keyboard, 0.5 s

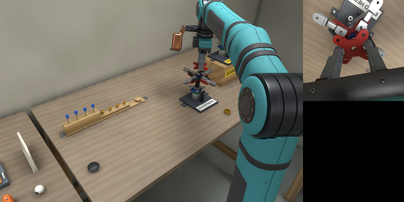R 216 464 912, 0 100 0, -9 0 -100, 41. Camera 1499, 1 59 81, 100 -2 0

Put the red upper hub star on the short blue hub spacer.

> f21 w1 x10
